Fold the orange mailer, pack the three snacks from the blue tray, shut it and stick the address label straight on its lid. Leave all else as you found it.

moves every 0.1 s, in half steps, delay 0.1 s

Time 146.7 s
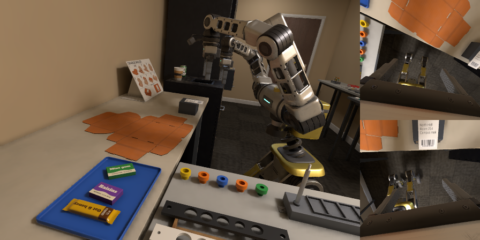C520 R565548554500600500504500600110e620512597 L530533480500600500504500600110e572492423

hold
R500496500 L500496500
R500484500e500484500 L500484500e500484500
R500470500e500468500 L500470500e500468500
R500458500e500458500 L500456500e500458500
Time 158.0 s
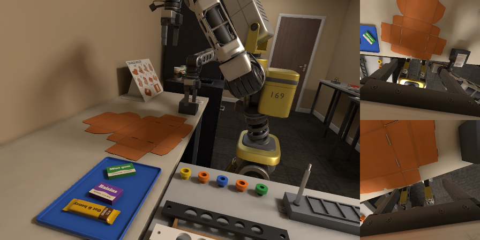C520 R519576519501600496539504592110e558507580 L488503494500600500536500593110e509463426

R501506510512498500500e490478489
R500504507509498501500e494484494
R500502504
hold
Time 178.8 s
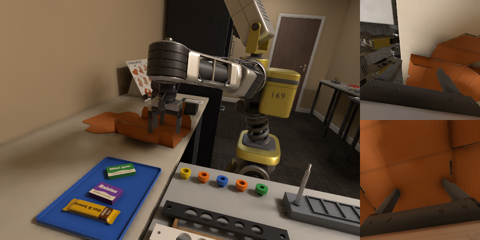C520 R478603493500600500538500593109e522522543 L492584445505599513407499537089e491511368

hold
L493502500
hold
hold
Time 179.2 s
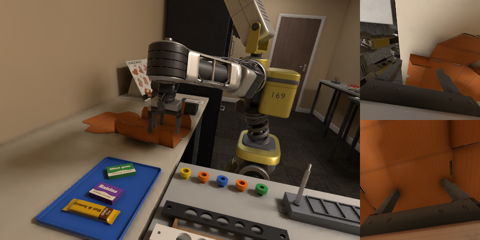C520 R478603493500600500538500593109e522522543 L492584445505599513407499538089e491511368

L495524501
L492546502
L492552502
L491544504
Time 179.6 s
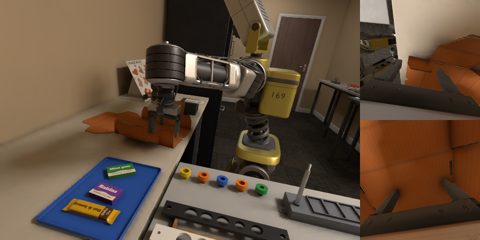C520 R478603493500600500538500593109e522522543 L491591445505599513407499538089e490514370

L485526505
L480506506
L477492507
L477484507e498486508
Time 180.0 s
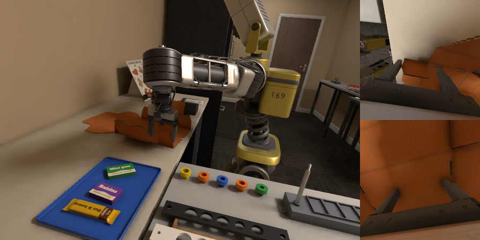C520 R478603493499600500538500593109e522522543 L488593447505599513407500538090e488514372

L473476510
L467470513500500500500
L457468516
L454472519502500501483
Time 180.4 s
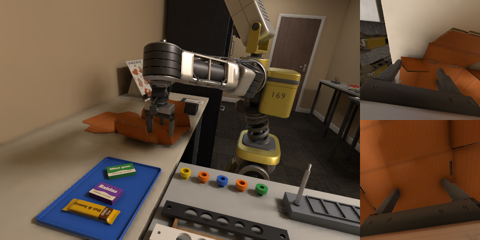C520 R478603493499600500538500593109e522522543 L484587449506599512407501538091e488511373

R504536505 L454478519
L450488517
L452498518
L451502519501500505500
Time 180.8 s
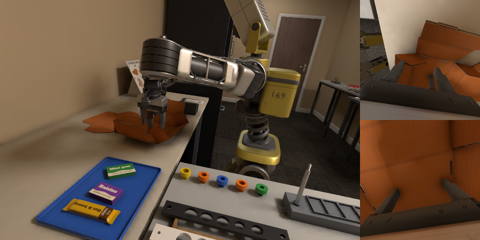C520 R478603493499600501538500593109e522522543 L476582452507599513407501538075e486510377

L451506519504500512500
L454510519508500519500e498494508
L457512516509500524500e500496504
L460518516509500524500
